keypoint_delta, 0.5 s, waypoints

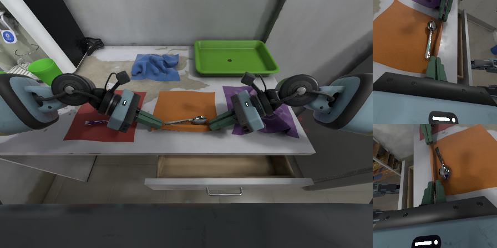R 84 343 218, -81 59 -8, 0 13 99, 7. L -89 342 221, 80 59 -7, 1 -12 -99, 2. Base. Head 0 57. Camera 495, 0 84 54, 100 0 0

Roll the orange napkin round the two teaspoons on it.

R500494523500494487500498477 L500494522500494478500502486 B500500500 E499499
